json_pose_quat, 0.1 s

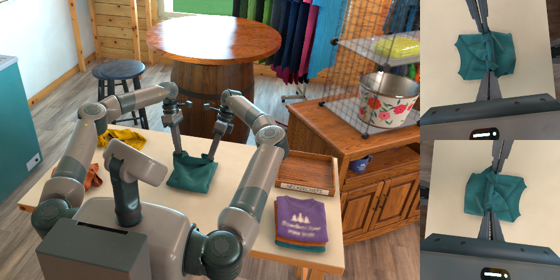R 699 -67 99, -26 24 -93, 96 0 -27, 3. L 700 75 99, -26 -24 -93, -96 0 27, 2. Base. Camera -588 -347 1045, 82 18 -55, 23 -97 2
{"right": {"position": [0.699, -0.067, 0.099], "rotation": [0.182, -0.707, -0.684, 0.010], "gripper": 0.003}, "left": {"position": [0.700, 0.075, 0.099], "rotation": [0.180, 0.706, -0.685, -0.009], "gripper": 0.002}, "base": [0.000, 0.000, 0.000]}

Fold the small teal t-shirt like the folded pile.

{"right": {"position": [0.720, -0.068, 0.073], "rotation": [0.187, -0.707, -0.682, 0.016], "gripper": 0.002}, "left": {"position": [0.720, 0.075, 0.074], "rotation": [0.184, 0.706, -0.684, -0.017], "gripper": 0.001}}
